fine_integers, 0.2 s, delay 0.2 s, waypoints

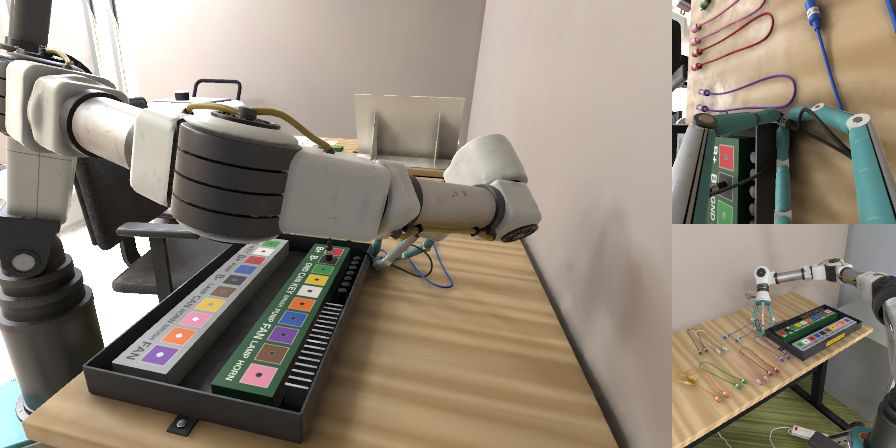R 590 -314 14, -11 67 -73, 13 -72 -68, 14, tips 0 -13 199, 12 6 199, -12 6 199. Base. Camera 187 -887 346, 44 82 -36, 89 -46 2
59047,-31353,1422,-23818,-2049,718,1367,0,-1265,19932,1204,592,19892,-1249,551,19909,0,0,0

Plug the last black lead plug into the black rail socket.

59047,-31353,1822,-23768,-1980,679,0,0,-689,19735,385,239,19702,-394,278,19722,11,42,2
